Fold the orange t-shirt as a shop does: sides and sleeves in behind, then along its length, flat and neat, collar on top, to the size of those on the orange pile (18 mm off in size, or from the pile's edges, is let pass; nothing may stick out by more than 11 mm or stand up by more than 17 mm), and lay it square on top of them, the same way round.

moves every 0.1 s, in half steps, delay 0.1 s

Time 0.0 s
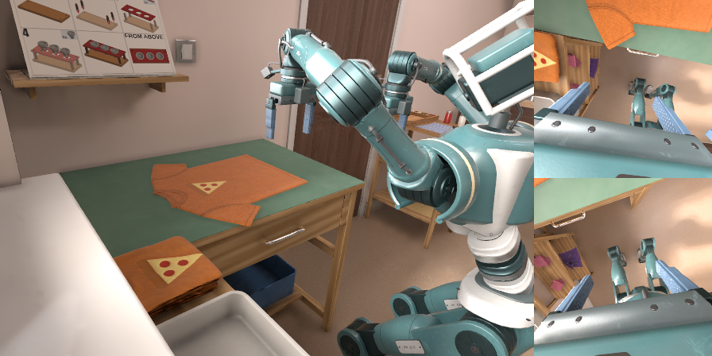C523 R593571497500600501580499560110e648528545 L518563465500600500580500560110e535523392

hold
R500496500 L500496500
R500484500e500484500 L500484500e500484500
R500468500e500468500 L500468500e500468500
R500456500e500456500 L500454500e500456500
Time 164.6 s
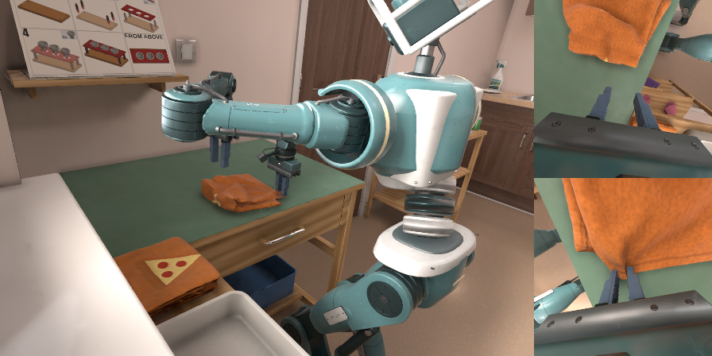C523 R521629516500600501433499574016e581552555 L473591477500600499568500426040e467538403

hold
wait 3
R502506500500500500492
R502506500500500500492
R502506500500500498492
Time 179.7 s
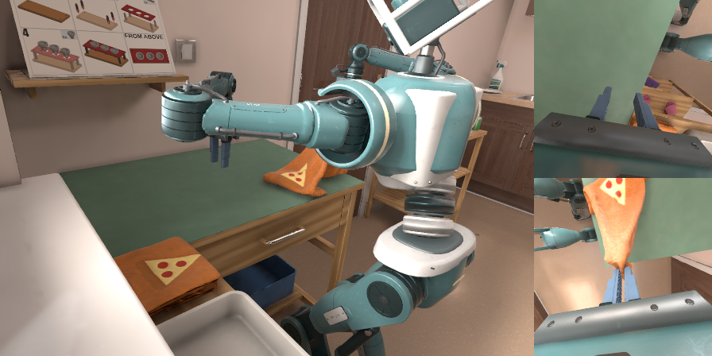C523 R575568568492599492433500574007e653528568 L473591478500600499568500426040e467538403

R458446477492500510500
R458448477492500510500
R458450479492500509500
R458450479492500509500
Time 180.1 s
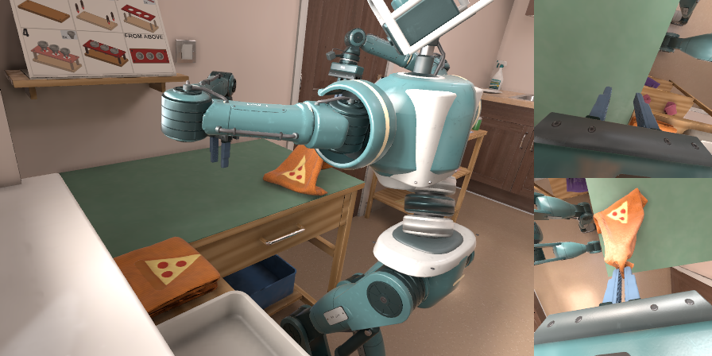C523 R567556563484598486433500574007e647523569 L473591478500600499568500426040e467538403

R458450479492500510500e465476499
R458452477492500510500e468476497
R458454477492500509500e468478497
R458456479492500509500e468482497
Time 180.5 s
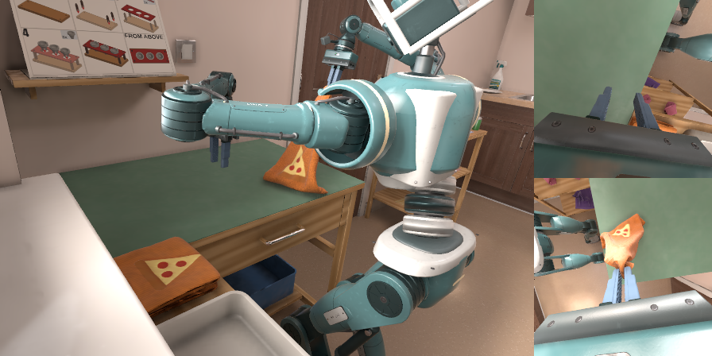C523 R557546558478596480433500574007e639519569 L473591478500600499568500426040e467538403

R458456479492500510500e468482495
R458456479492500510500
R458456479492500509500
R458458477492500509500
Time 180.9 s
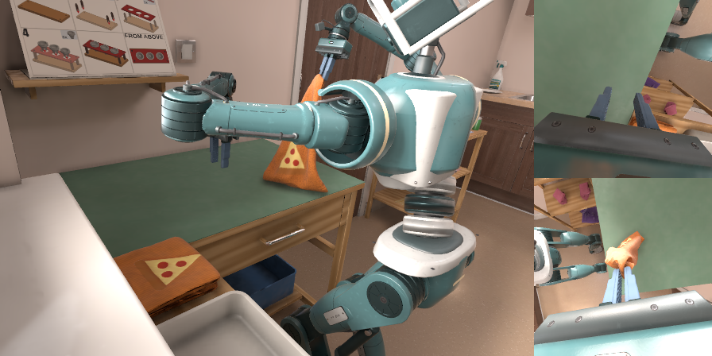C523 R548536554472593475433500574007e632515568 L473591478500600499568500426040e467539403

R458460477492500510500
R458460479492500510500
R458462479492500509500
R458462479492500509500
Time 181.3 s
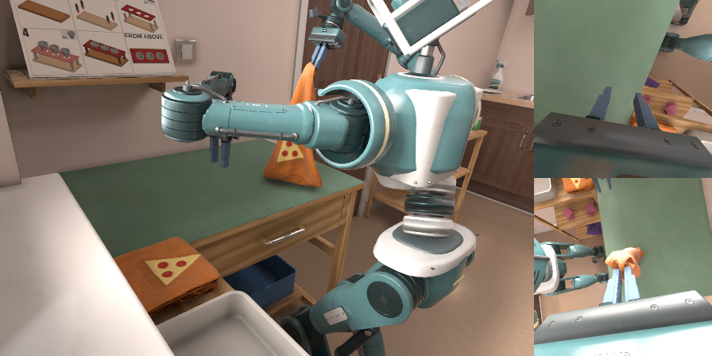C523 R539528549466589469433500574007e625512566 L473591478500600499568500426040e467539403

R460462477492500510500e470484489
R460464477492500510500e472482488
R458464477492500509500
R458466479492500509500
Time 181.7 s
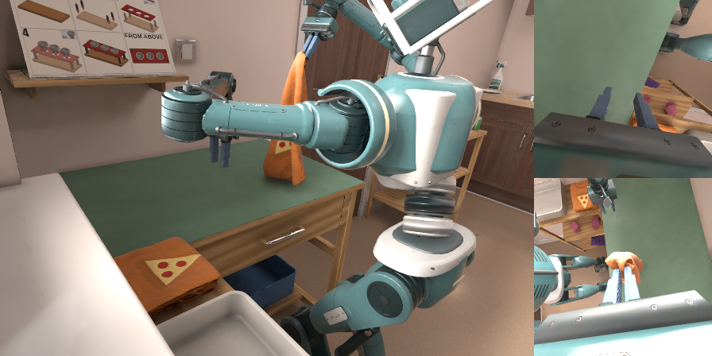C523 R531520545460585464433500574007e618509564 L473591478500600499568500426040e467538403

R458466479492500510500
R459468479492500510500
R463474480494500509500
R471480484494500507500
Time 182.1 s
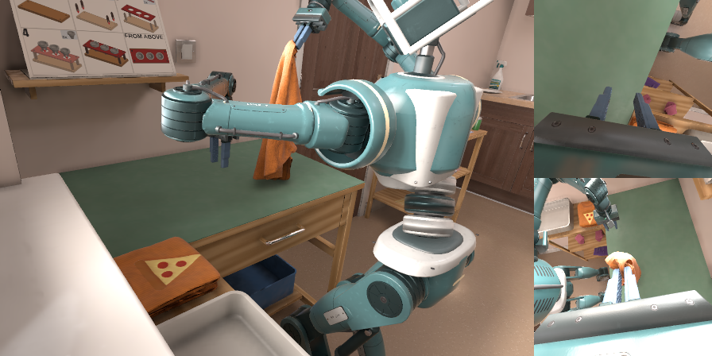C523 R522512540455580459433500574007e610507561 L473591478500600499568500426040e467538403

R478484489495500505500
R485488493
R491494494
hold
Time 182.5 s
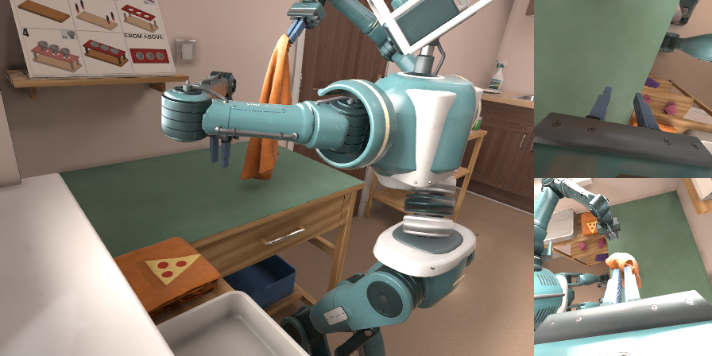C523 R517509537453577457433500574007e606506559 L473591478500600499568500426040e467538403

R500500500500500502500
hold
hold
hold
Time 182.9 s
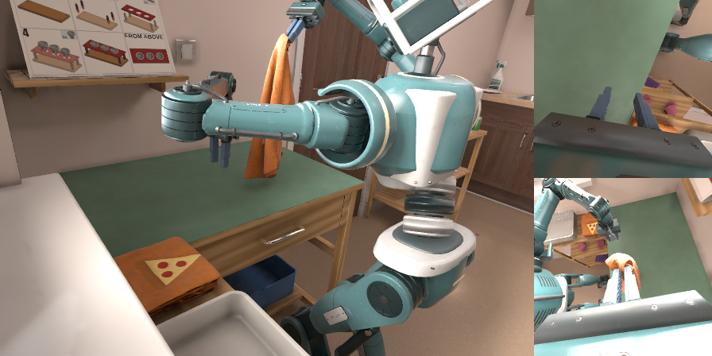C523 R516509537452576457433499574007e606506559 L473591478500600499568500426040e467538403

hold
hold
hold
hold
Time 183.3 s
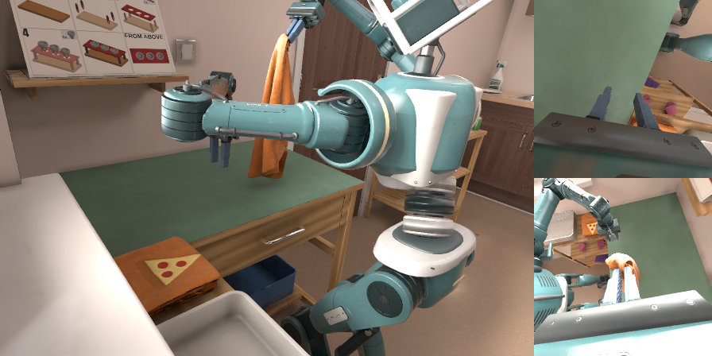C523 R516509537452576457433499574007e606506559 L473591478500600499568500426040e467538403

hold
hold
hold
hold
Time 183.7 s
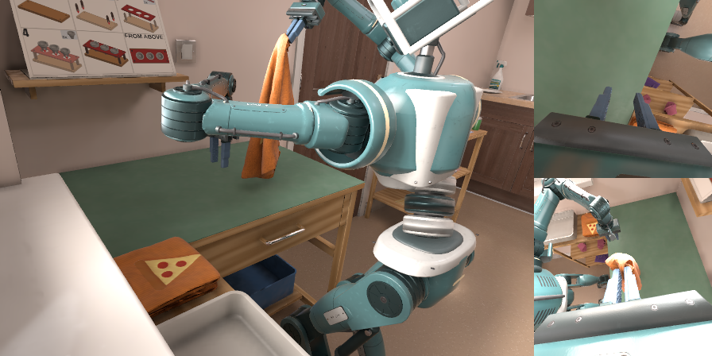C523 R516509537452576457433499574007e606506559 L473591478500600499568500426040e467538403

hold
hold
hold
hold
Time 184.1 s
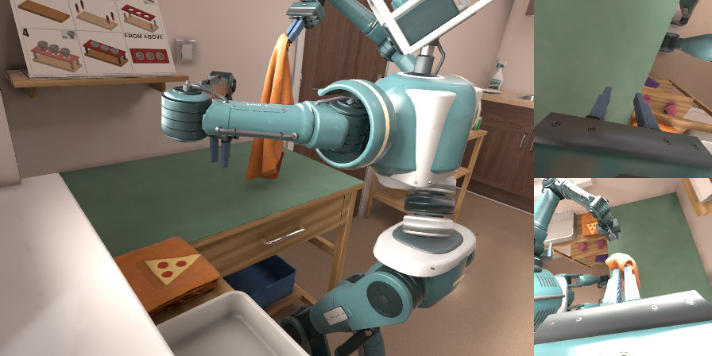C523 R516509537452576457433499574007e606506559 L473591478500600499568500426040e467538403

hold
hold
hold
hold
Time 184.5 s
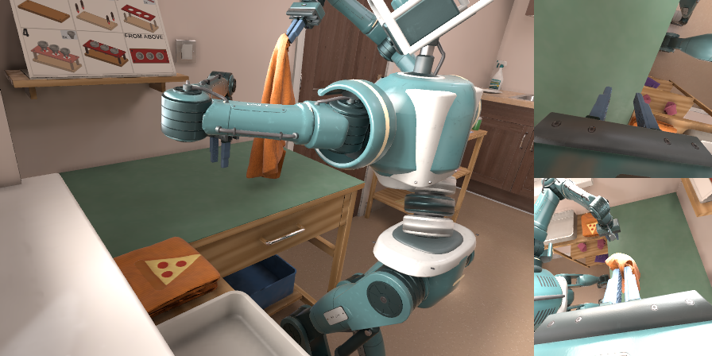C523 R516509537452576457433499574007e606506559 L473591478500600499568500426040e467538403

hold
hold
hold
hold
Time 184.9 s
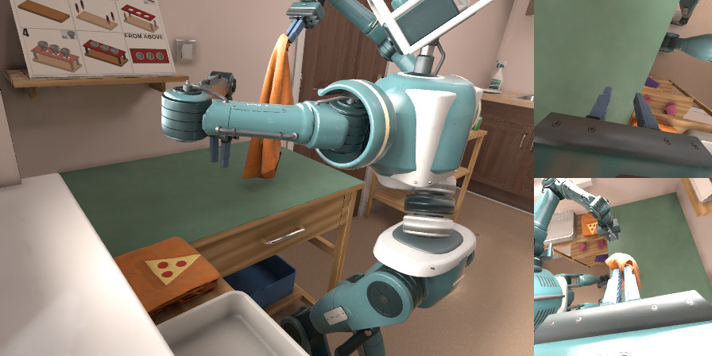C523 R516509537452576457433499574007e606506559 L473591478500600499568500426040e467538403

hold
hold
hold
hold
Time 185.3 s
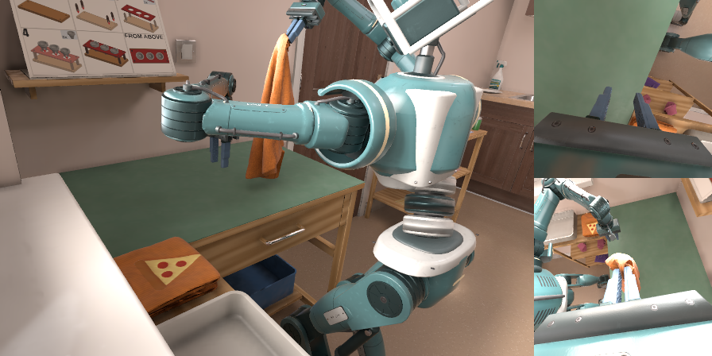C523 R516509537452576457433499574007e606506559 L473591478500600499568500426040e467538403

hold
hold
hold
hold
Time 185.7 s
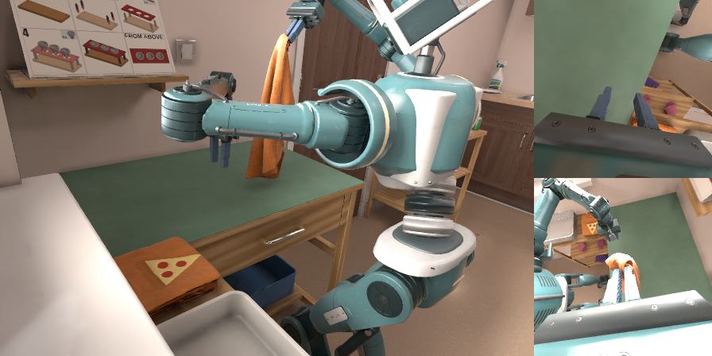C523 R516509537452576457433499574007e606506559 L473591478500600499568500426040e467538403

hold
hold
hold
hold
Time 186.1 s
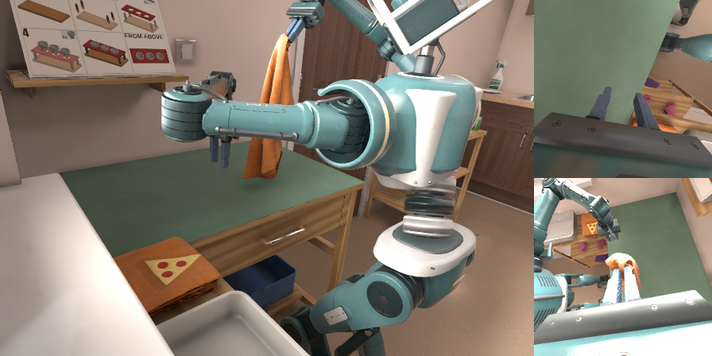C523 R516509537452576457433499574007e606506559 L473591478500600499568500426040e467538403

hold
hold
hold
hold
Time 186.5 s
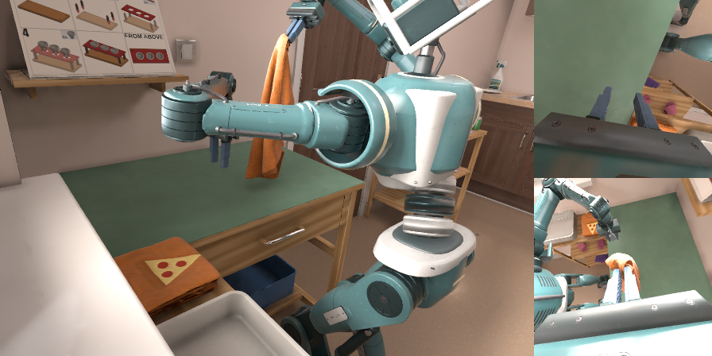C523 R516509537452576457433499574007e606506559 L473591478500600499568500426040e467538403

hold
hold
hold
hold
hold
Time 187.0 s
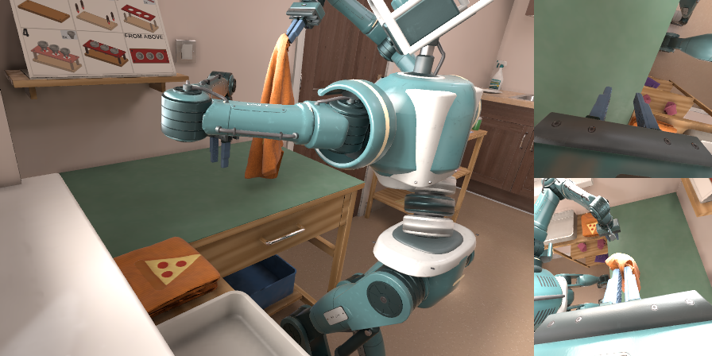C523 R516509537452576457433499574007e606506559 L473591478500600499568500426040e467538403

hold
L503502503503500497535
L507506508508500493500
L507510514511500488500
L510512519513500486500
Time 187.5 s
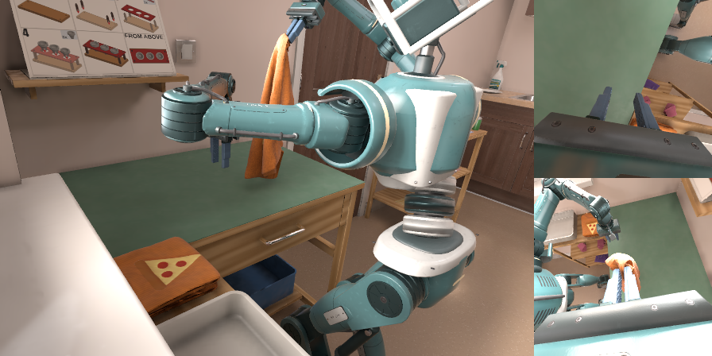C523 R516509537452576457433499574007e606506559 L474592478502600502568500426040e467539403

L515516524516500483500
L519520527519500479500
L520520529522502476500
L520520529522500476500
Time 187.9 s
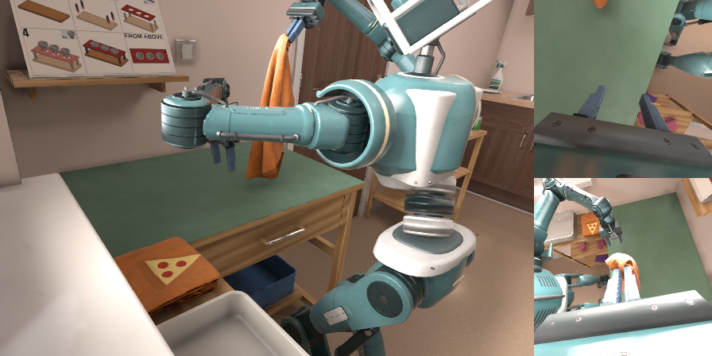C523 R516509537452576457433499574007e606506559 L477595483514598513568500426065e468541401

L518520529522500476500
L518520529521500478500
L520520529521500478500
L520518529521500478500
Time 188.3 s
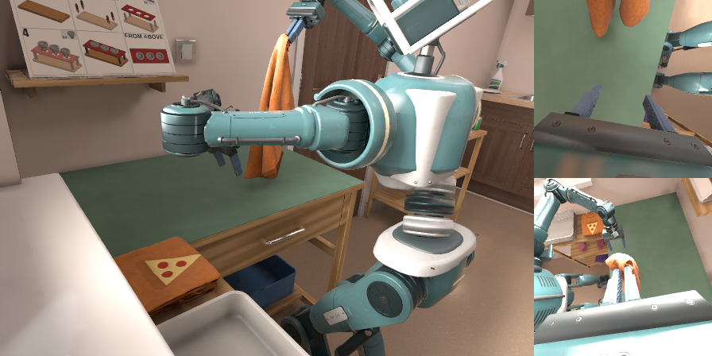C523 R516509537452576457433499574007e606506559 L481599489531591528567500426075e468545399

L520518529522502476500
L520520529522502476500
L522520529522500476500
L520520529521500478500
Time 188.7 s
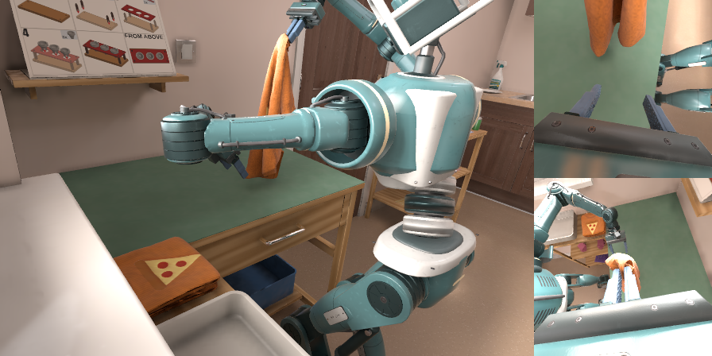C523 R516509537452576457433499574007e606506559 L485603495545579541567500426075e468548399

L520518529521500478500e499520512
L518518529519500478500e499522514
L517516526519500479500e499522512
R500500502 L514514521516500483500
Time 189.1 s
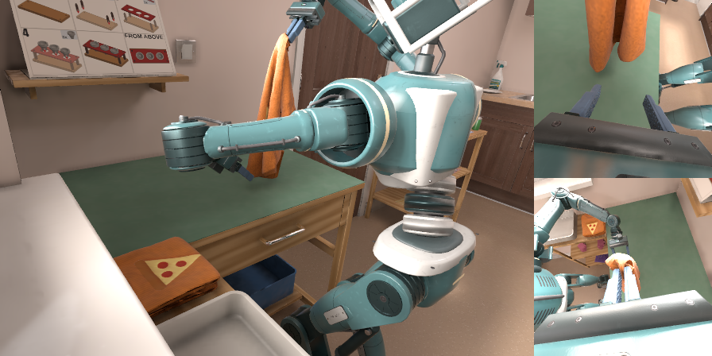C523 R516509537452576457433499574007e606506560 L489607501557564551567500426075e468553402

L509508514511500488500
L508506510508500491500
L505504505
hold
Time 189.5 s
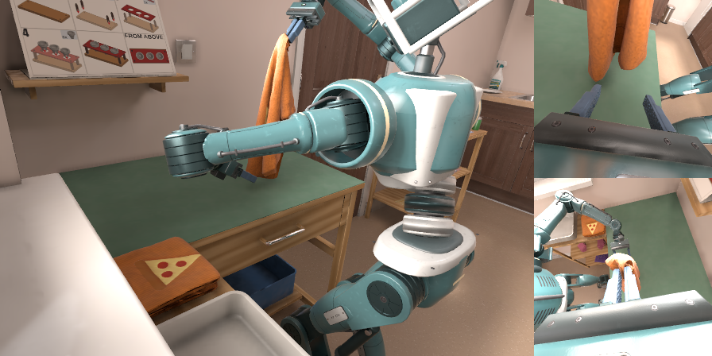C523 R516509537452576457433499574007e606506560 L491610505563553557567500426075e468557404

hold
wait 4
L505494503502500498497
L513488505503500497500
L521482509505500495500
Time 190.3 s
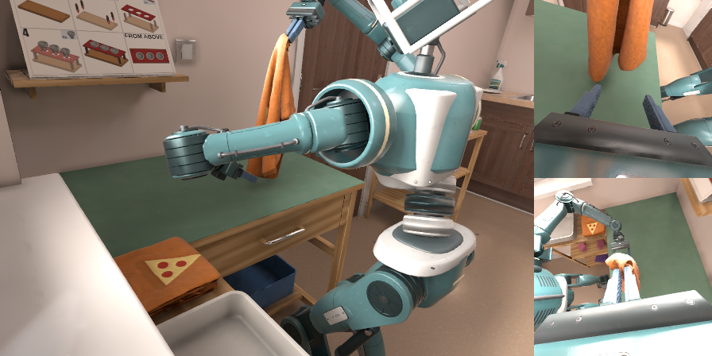C523 R516509537452576457433499574007e606506560 L492610505563552557567500426071e468557404

L526478512508500491500
L532476515508500490500
L533476517508500490500
L535484520508500491500
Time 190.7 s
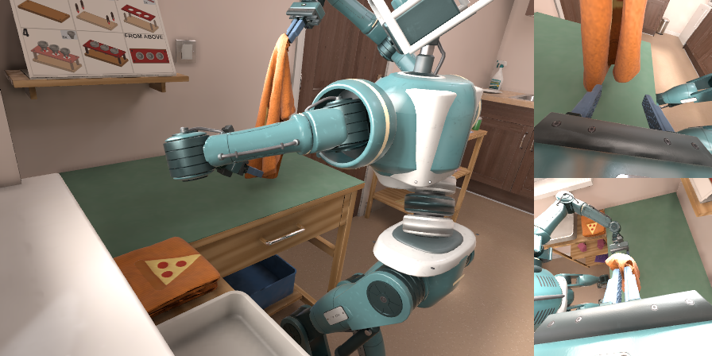C523 R516509537452576457433499574007e606506560 L497605508566546560567500426072e468558404

L532494521506500493500
L532500523505500495500e496504518
L530502523e496502520
L528502524
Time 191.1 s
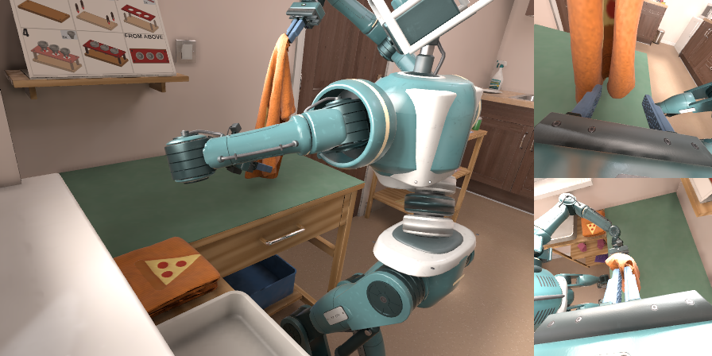C523 R516509537452576457433499574007e606506559 L504603512568540562567500426072e468560406

L526502524500500498500
L522502521
L517502518502500498500
L512502513
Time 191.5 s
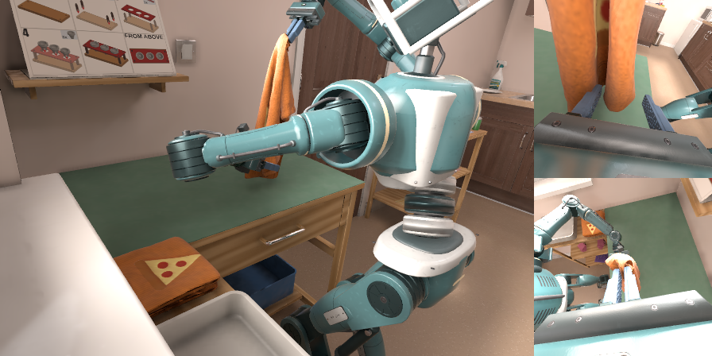C523 R516509537452576457433499574007e606506559 L509604517568539562567500426072e468562411

L506502510
L503500505
L502500502
hold
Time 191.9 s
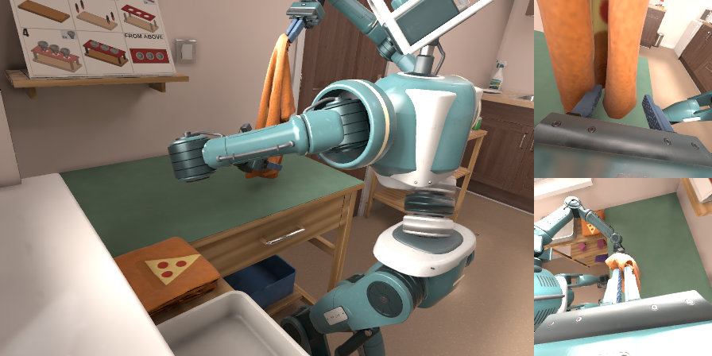C523 R516509537452576457433499574007e606506559 L511604519568538563567500426072e468563413

hold
L500498500500500500460
L500498500500500500460
L500496502500500498460
L498494502500500498460
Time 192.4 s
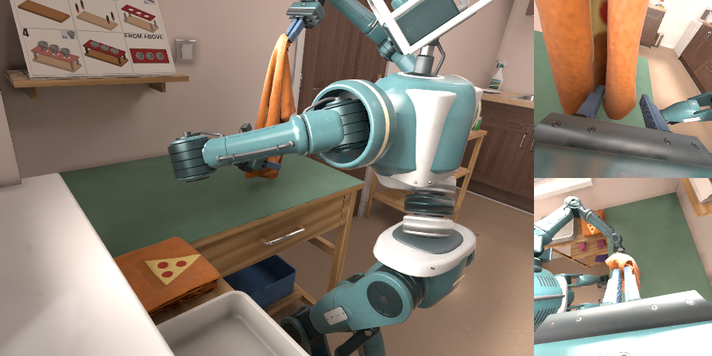C523 R516509537452576457433499574007e606506559 L511604519568538562567500426058e468563413

L498496502500500500490
L498496502500500500490
L500498500500500500490
L500498500500500500490
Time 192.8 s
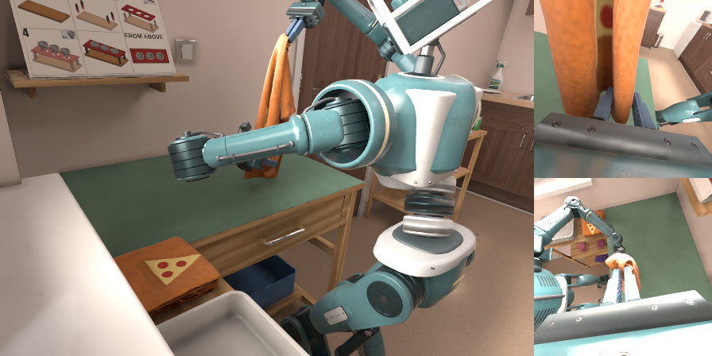C523 R516509537452576457433499574007e606506559 L511603520569537562567500426030e468563413

L500500500500500500490
L500500500500500500490
L502500500500500500494
L500500500500500500495
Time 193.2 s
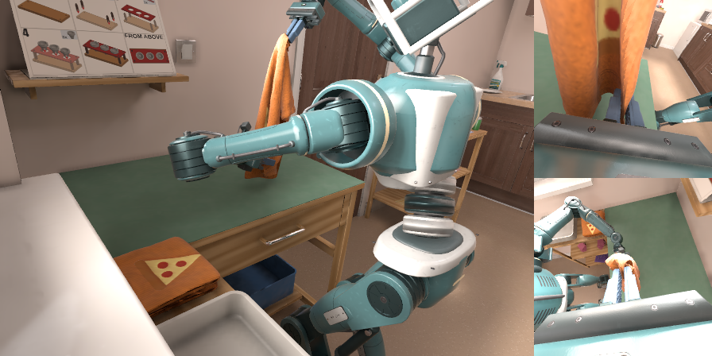C523 R516509537452576457433499574007e606506559 L511603520569537562567500426009e468563413

L500500500
hold
hold
hold
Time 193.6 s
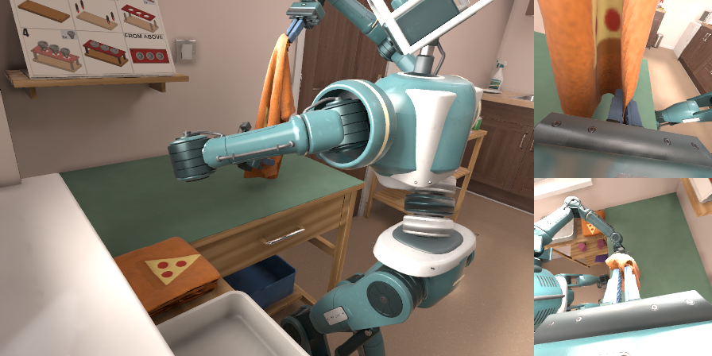C523 R516509537452576457433499574007e606506559 L511603520569537562567500426004e468563413

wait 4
R503500503502502500500 L497494497498500502500
R507500508502502498500 L491486494497498505500
R510500512504502499500 L486478491498498508500
R511502515508502500500 L482470488498498510500
R514504519511504498500e518488500 L476462487495498513500
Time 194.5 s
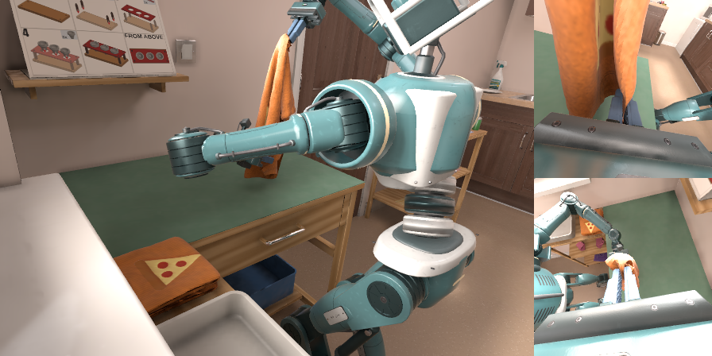C523 R517509539452578459433498575007e607506560 L509600519567540563568501427004e467560412

R518504522513504499500 L474456486492498517500
R517502524513504499500 L470454487492496517500
R517504526513504499500 L470454487494496517500e498456481
R517506526513504499500 L470454489494496517500
